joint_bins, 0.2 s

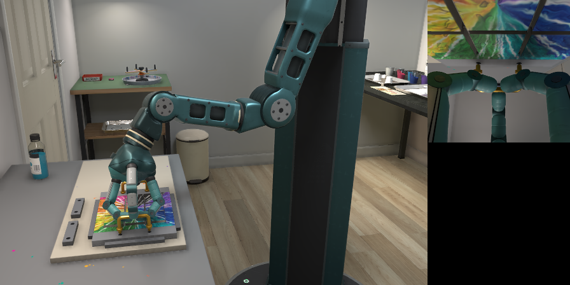R joints 52 14 89 13 -64 -126, 468 -290 760, 64 32 -70, -8 93 35, 7, tips 0 -12 135, 10 6 135, -11 6 136. Torso joints 613. Base. Camera 1083 68 1150, -90 -29 -32, -30 95 -1

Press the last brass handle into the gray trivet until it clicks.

128 127 126 130 131 127 0 128 128 128 128 128 128 128 128 128 128 128 128 128
